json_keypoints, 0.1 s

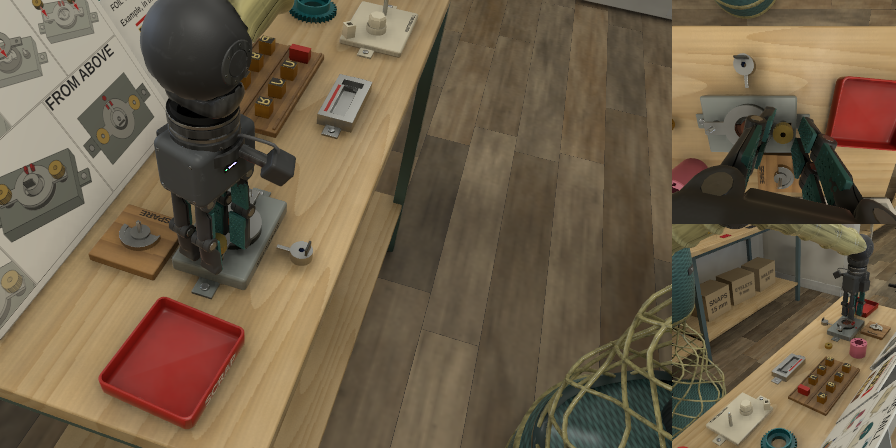R 825 -167 55, -1 0 -100, 74 67 0, 33. Camera 851 293 567, -22 -65 -73, -97 24 8
{"arm": {"points": [825.3, -167.2, 174.5, 804.9, -184.6, 54.6, 844.2, -149.2, 54.5]}}

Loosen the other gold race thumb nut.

{"arm": {"points": [824.8, -165.9, 175.2, 798.9, -173.2, 55.3, 849.9, -159.5, 55.1]}}
